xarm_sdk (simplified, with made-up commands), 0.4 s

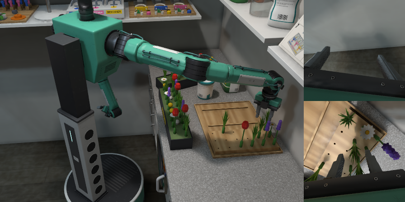R 320 -900 1070, -1 0 -100, -4 -100 0, 49. L 330 286 586, 24 86 -44, 59 -49 -64, 110. Base. Camera -894 -1175 1939, 65 52 -56, 62 -79 -2
right.set_servo_cartesian([319.5, -900.0, 1070.3, -179.9, 0.7, -2.4])
right.set_gripper_position(378)
left.set_servo_cartesian([330.0, 286.1, 586.5, -124.6, -38.7, 8.1])
left.set_gripper_position(850)
base.move(0.0, 0.0, 0.0)

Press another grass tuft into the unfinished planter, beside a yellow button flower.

right.set_servo_cartesian([318.8, -900.5, 1042.0, -180.0, 0.6, -2.4])
left.set_servo_cartesian([329.9, 286.2, 586.4, -124.6, -38.7, 8.1])
